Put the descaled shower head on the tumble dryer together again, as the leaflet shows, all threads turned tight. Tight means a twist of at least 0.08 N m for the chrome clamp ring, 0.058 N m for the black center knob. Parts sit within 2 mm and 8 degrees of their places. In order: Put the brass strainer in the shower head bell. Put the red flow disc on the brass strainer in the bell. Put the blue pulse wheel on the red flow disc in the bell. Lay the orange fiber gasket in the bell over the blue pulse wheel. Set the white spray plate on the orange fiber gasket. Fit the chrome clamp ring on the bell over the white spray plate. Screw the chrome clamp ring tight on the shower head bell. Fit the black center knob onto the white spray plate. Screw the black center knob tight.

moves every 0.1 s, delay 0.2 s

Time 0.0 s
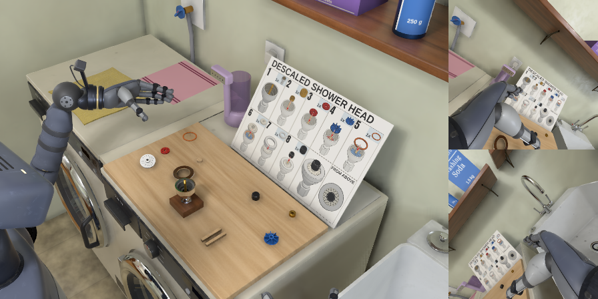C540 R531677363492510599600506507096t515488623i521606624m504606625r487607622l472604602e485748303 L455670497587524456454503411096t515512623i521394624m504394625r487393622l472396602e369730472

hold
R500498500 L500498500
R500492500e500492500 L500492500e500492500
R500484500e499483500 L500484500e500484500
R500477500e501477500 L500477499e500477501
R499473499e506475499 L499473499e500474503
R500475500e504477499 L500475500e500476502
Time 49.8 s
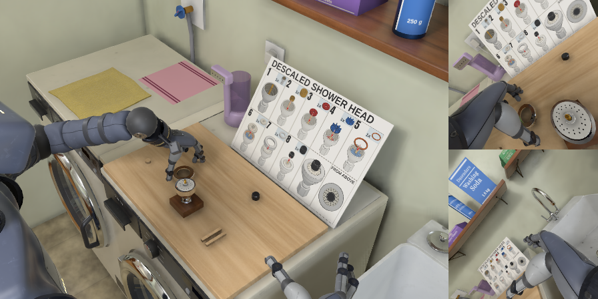C540 R531652363492510599600507507096t515488623i521606624m504606625r487607622l472604602e485723303 L472713485500600500426500433094t516511624i521396625m506406626r490460566l478461559e377690483

hold
Lt500495502i501500500m500502500
Lt500487502i500508500m500511500
Lt500485502i500509500m500512500
Lm500511500
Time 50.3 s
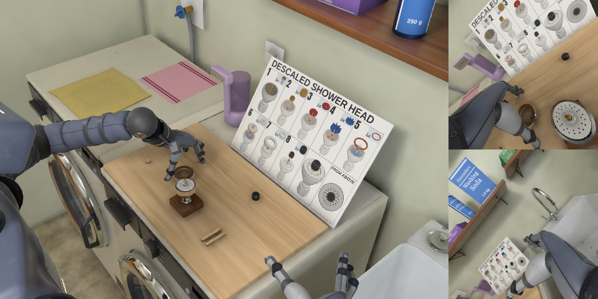C540 R531652363492510599600507507096t515488623i521606624m504606625r487607622l472604602e485723303 L472713485500600500426500433096t515510623i524400626m506395625r490460566l478461559e377690483

Lt500494500i500506499m500505500
Li500502500m500505500
Lt499499498i500503500m500504500
Lt500503500i500502500m500504500
Lt500501500i500500499m500501500
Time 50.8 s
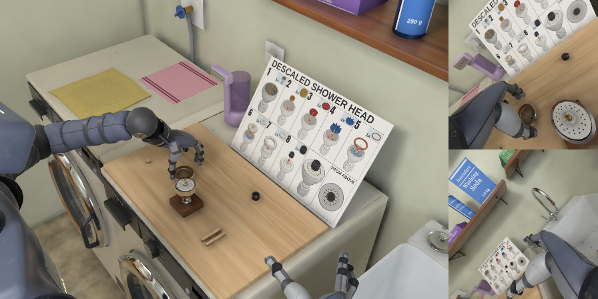C540 R531652363492510599600507507096t515488623i521606624m504606625r487607622l472604602e485723303 L472713485500600500426500433071t515496625i523410626m506409625r490460566l478461559e377690483

Lt500498500i500499500m500501500
Lt500491499i500501500m500503499r500500498l501500499
Lt500501499i500501500m501500500r500500501l501500500
Lt500501500i500502500m500501500r500500501
Lt500503500i501500500m500498500r500500501
Li500499500m500499500
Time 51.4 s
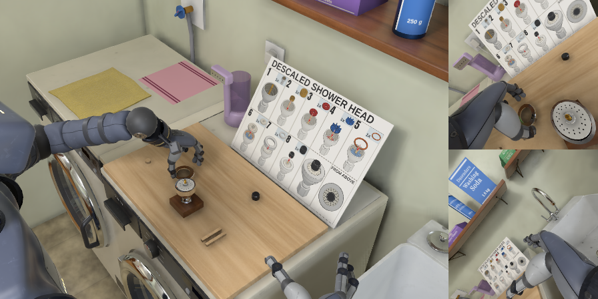C540 R531652363492510599600507507096t515488623i521606624m504606625r487607622l472604602e485723303 L472713485500600500426500433066t515493624i523412625m506413625r490460566l479461559e377690483

L498504504
L496509509
L496513511
L496516510
L497516507
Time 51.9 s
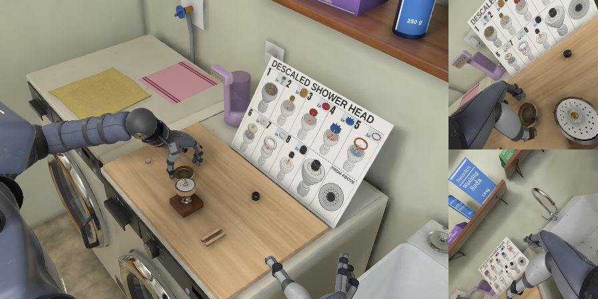C540 R531652363492510599600506507096t515488623i521606624m504606625r487607622l472604602e485723303 L471716488500600500426500433068t515495624i523412625m506412625r490460566l479461559e375690483

L499511503
L500507501
L500504500
L500502500
hold
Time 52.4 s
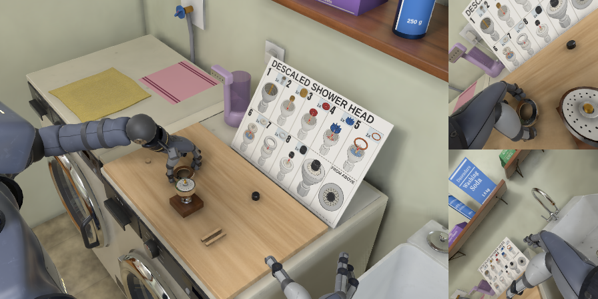C540 R531652363492510599600507507096t515488623i521606624m504606625r487607622l472604602e485723303 L470722490500600500426500433068t515495624i523411625m506412625r490460566l479461559e372691482

hold
Lt500495500i500505500m500505500
hold
Li500505500m500505500
Lt500496500i500505500m500505500
Lt500496500i500505500m500505500
Lt500496500i500505500m500505500
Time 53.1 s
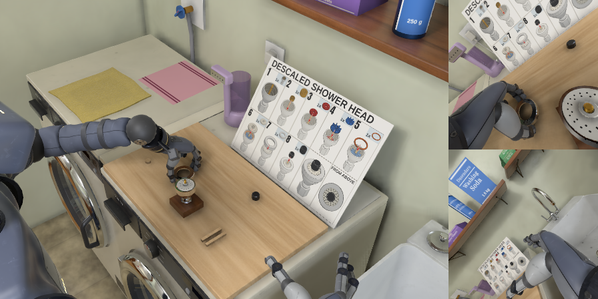C540 R531652363492510599600507507096t515488623i521606624m504606625r487607622l472604602e485723303 L470722490500600500426500433060t515491624i523416625m506416625r490460566l479461559e372691482

Lt500498500i500501500m500501500
Lt500492500i500502500m500502500r500500498l500500499
Lt501486499i500505500m500505499r500500497l500500497
Lt501484498i500506499m500506498
L500499500t501485498i499508499m500508498r500500497
L500494500i499509499r500500497l501499498
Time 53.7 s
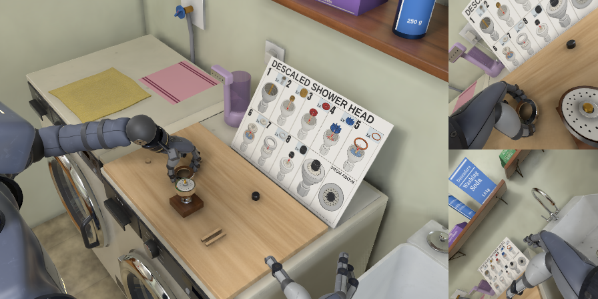C540 R531652363492510599600507507096t515488623i521606624m504606625r487607622l472604602e485723303 L470722490500600500426500433054t515488625i524419626m506419625r490460564l479461557e372691482

L500486498500498500500l501499498
L501478493500493500500r500500497l501499498
L502472488500487500500t501485498l500500498
L502471484500484501500i499508499r500499497l500500498e528498502
L502472480500482501500e533498501
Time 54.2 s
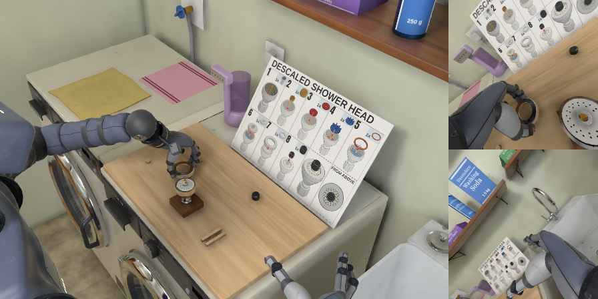C540 R531652363492510599600506507096t515488623i521606624m504606625r487607622l472604602e485723303 L470715488500600500431500428053t515488624i524420625m506419625r490460560l479460554e375690482

L503473478500481500500r500499498l500499498e537498498
L503476477500482500500e536491500
L504480476500485500500e530470508
L504483476500486501500r499499499l500499499e523445517
L503486476499485501500e523429516
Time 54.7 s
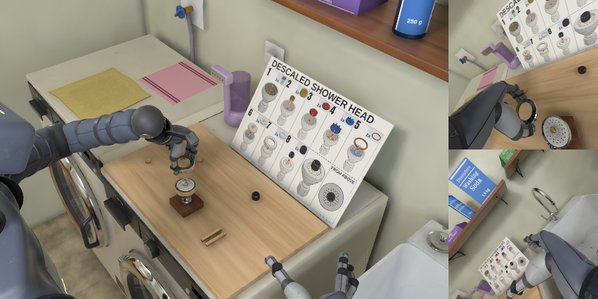C540 R531653363492510599600507507096t515488623i521606624m504606625r487607622l472604602e485723303 L472701477501600500458500409053t515488624i524420625m506419625r490459557l478459552e392689483

L503489473499483500500e527429508
L502497475499483500500r500498499e525446501
L502506481499485500500e523467495
L501511489499490500500e515485495
L501509496500494500500e507493498
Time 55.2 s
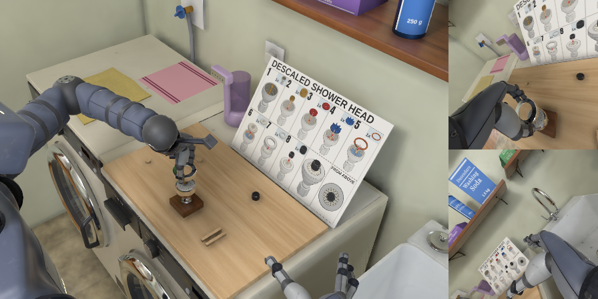C540 R532653363492510599600507507096t515488623i521606624m504606625r487607622l472604602e485723303 L473697464500600500485500401053t515488624i524420625m506419625r490458556l478458551e405657488

L500505499500497500500e504494499
L499502499e502494499
L500501499499499500500e501494499
Le501493499
L500501500
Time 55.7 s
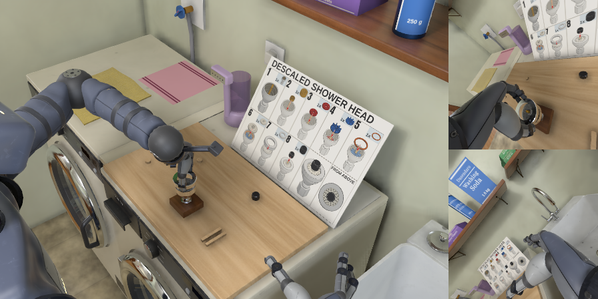C540 R531652363492510599600507507096t515488623i521606624m504606625r487607622l472604602e485723303 L474700462500600500495500400053t515488624i524420625m506419625r490457556l478458551e410651487

hold
hold
hold
L500502500e501495499
L499505500e501495499
L500505500e501494499
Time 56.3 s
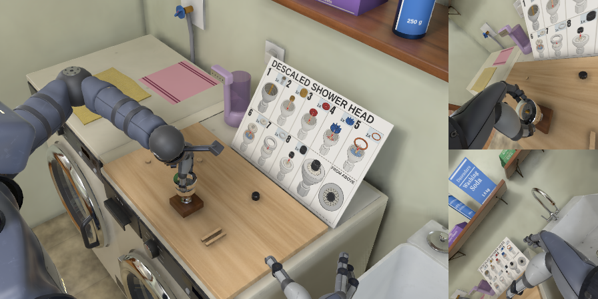C540 R531652363492510599600506507096t515488623i521606624m504606625r487607622l472604602e485723303 L474701462500600499495499400053t515488624i524420625m506419625r490457556l478458551e410649487

L500504500e501493499
L500504500e501494499
L499504500e502495498
L499504500e501496499
L500503500e501495499
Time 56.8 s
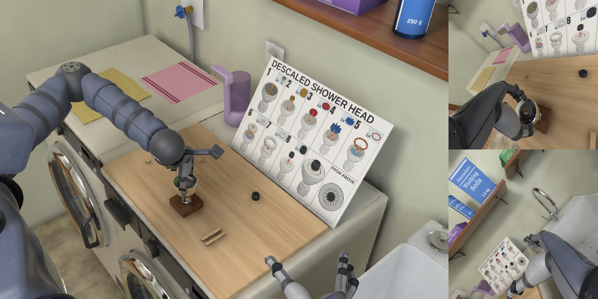C540 R532652363492510599600506507096t515488623i521606624m504606625r487607622l472604602e485723303 L474703462500600500495500400053t515488624i524420625m506420625r490457556l478458551e410646487

Le501496499
hold
hold
L500500500500508500500e495493501
L500500500500518500500
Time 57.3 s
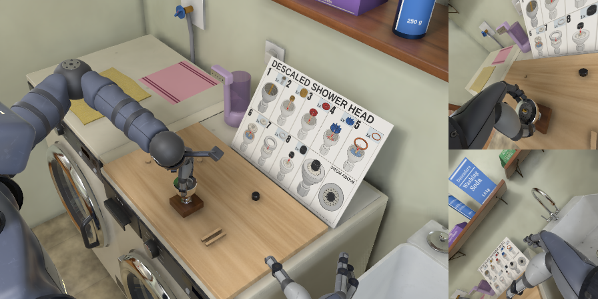C540 R531652363492510599600507507096t515488623i521606624m504606625r487607622l472604602e485723303 L474704462500600500495500400053t515488624i524420625m506420625r490457556l478458551e410645487

L499500500500532500500
L499500500500543500500e459498512
L499500500500549500500
L499500500500550500500
L499500500500550499500e452503505
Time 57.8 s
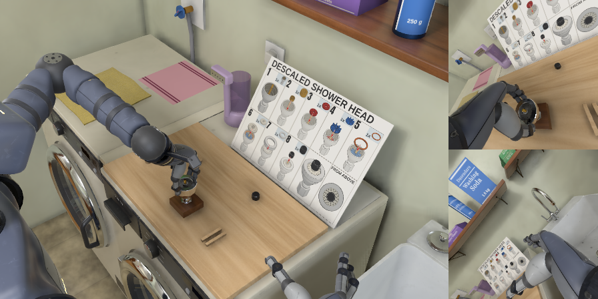C540 R531652363492510599600507507096t515488623i521606624m504606625r487607622l472604602e485723303 L474704462499600500445500417053t515488624i523420625m506420625r490457556l478458551e399643490

L499500500500548499500
L500500500499544499500e471497500
L500500501499539500500e484487498
L500500501500536500500
L500500501500535500500
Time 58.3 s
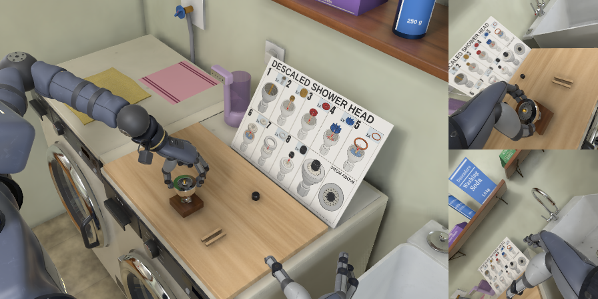C540 R531652363492510599600506507096t515488623i521606624m504606625r487607622l472604602e485723303 L473704462500600500400500496053t516488624i523420625m506419625r490457556l478458551e376641492

L500500501500535500500
L500500501500536500500
L500500501500539500500
L500500501500541500500t499485498m500507499
L500500501500545500500e531508499
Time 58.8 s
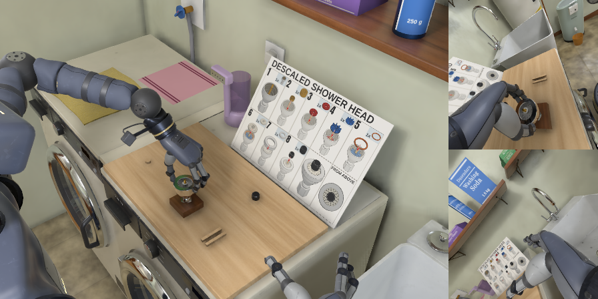C540 R531652363492510599600506507096t515488623i521606624m504606625r487607622l472604602e485723303 L474704462500600500419500558053t516488624i524420625m506420625r490457556l478458551e379644492

Re499500500 L500501501500549500500
L500500500500551500500
L500501500501551500500
L500501500501551501500
L500500500501551501500e546502486
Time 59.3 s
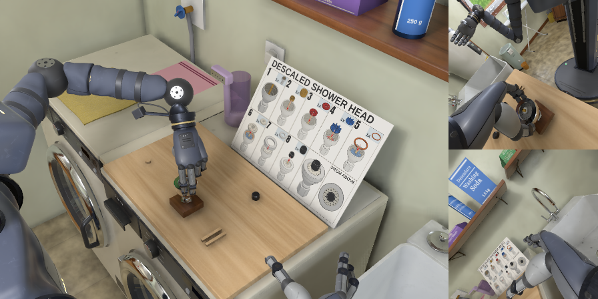C540 R531652363492510599600507507096t515488623i521606624m504606625r487607622l472604602e485723303 L474704462501600499484501599053t515488624i524419625m506419625r490457556l478458551e393647491

L500501500501552501500
L500501500501550501500e537495483
L500500501501534501500
L500500501502515501500
hold
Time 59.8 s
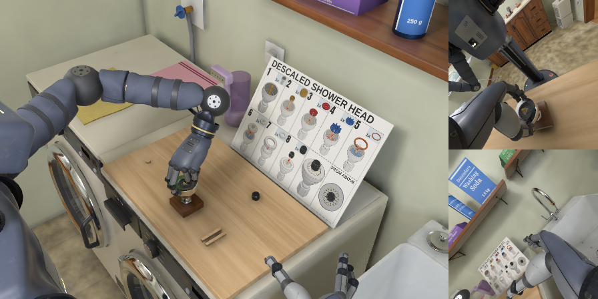C540 R532653363492510599600507507096t515488623i521606624m504606625r487607622l472604602e485723303 L474704462500600499570501571053t515488624i524419625m506419625r490457556l478458551e417647484

hold
L500500501501502500500t500488499i499507499m500507499
L501500500501503500500t500495500i500503500m500503500
L501500500500500500500t500501500i500499500m500499500
L500500501500494500500t500502500i500498500m500498500
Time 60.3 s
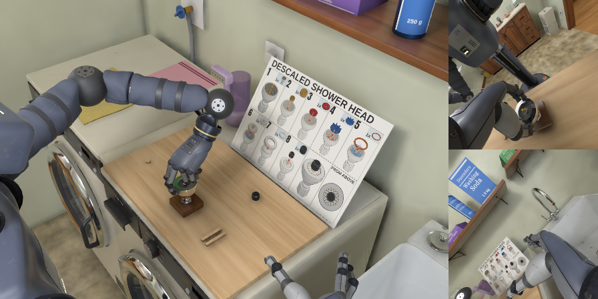C540 R531652363492510599600506507096t515488623i521606624m504606625r487607622l472604602e485723303 L474704462500600500574500567054t515488624i523419625m506419625r490457556l478458551e418647483

L500501501500483500500t500503500i500497500m500497500
L500501500500473500500t500504500i500496500m500496500
L499500500500462500500t500504500i500496500m500496500r500502504l500501503e470501513
L499499501500453499500
L499499501500448499500i500499500m500499500r500502507l501502506e455498515
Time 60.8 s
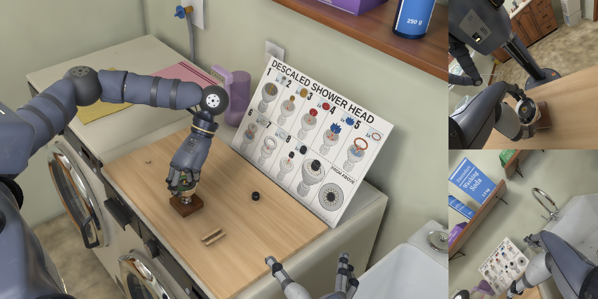C540 R532653363492510599600507507096t515488623i521606624m504606625r487607622l472604602e484722303 L474705462500600500543500590063t515492624i524414625m506414625r490457556l478458551e411648486

L499500500500448500500l500501503
L500499500499448500500l500500503e454494509
L500499499500448499500r500500502l500500502
L499499499500451499500r500500502
L499499499500454499500r500500502e466486501
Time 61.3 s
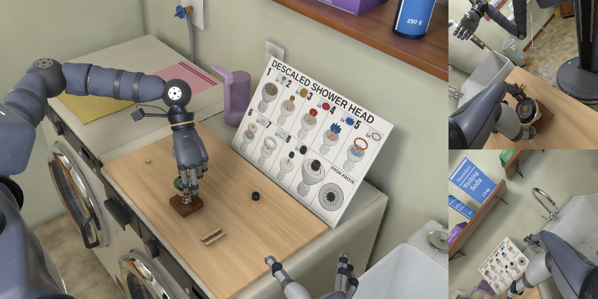C540 R532653363492510599600507507096t515488623i521606624m504606625r487607622l472604602e486723303 L474705462499600501450499587066t515494624i524413625m506413625r490459563l478460557e387646492

L499500500499458499500r500500502l501500501
L500499499499463499500
L500500499499466500500e491487498
L500500499500466501500l500501501e499482497
L500500499500466501500
